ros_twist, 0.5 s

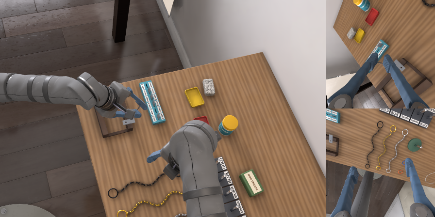R 497 -272 237, 0 0 -100, 0 -100 0, 124. L 623 -45 102, 57 -33 -75, -81 -6 -59, 15. Camera 177 -327 1211, 41 19 -89, 69 -71 16

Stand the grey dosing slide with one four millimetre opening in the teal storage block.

right_twist: {linear: {x: 0.000, y: 0.000, z: 0.000}, angular: {x: 0.00, y: 0.00, z: 0.00}}
right_gripper: {position: 0.124}
left_twist: {linear: {x: 0.114, y: -0.034, z: -0.013}, angular: {x: -0.79, y: 0.68, z: 1.40}}
left_gripper: {position: 0.010}
